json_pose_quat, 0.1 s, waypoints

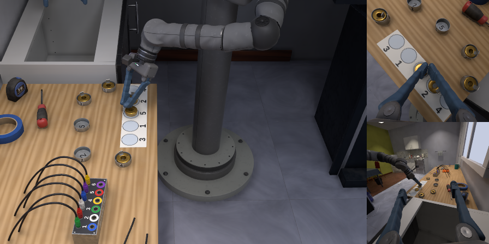R 471 -379 224, 55 83 -7, 84 -54 10, 124. L 621 10 36, 49 -12 -86, -24 -97 0, 1. Camera 1475 759 983, -63 -39 -67, -55 83 4
{"right": {"position": [0.471, -0.379, 0.224], "rotation": [0.293, -0.625, -0.379, -0.616], "gripper": 0.124}, "left": {"position": [0.621, 0.010, 0.036], "rotation": [0.031, 0.958, -0.116, 0.262], "gripper": 0.001}}

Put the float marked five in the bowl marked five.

{"left": {"position": [0.649, -0.006, 0.074], "rotation": [0.032, 0.956, -0.116, 0.266], "gripper": 0.000}}
